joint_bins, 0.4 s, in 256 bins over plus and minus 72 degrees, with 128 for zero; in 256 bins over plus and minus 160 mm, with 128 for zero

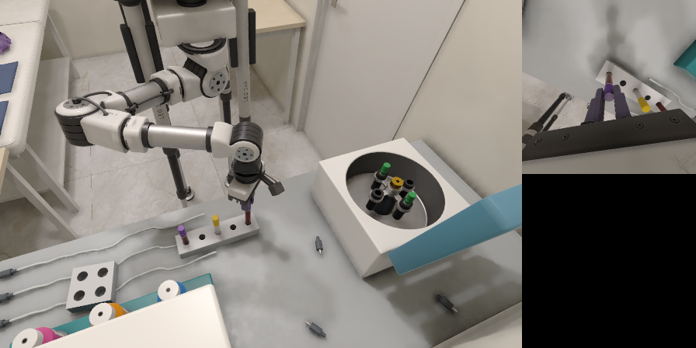R joints 65 98 -83 130 -80 90 20, 607 4 129, 1 0 -100, 71 -70 0, 17. Torso joints 590. Base. Camera 1017 -130 775, -59 24 -77, 35 94 3

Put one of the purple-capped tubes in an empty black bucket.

121 140 146 118 147 137 130 25 128 128 128 128
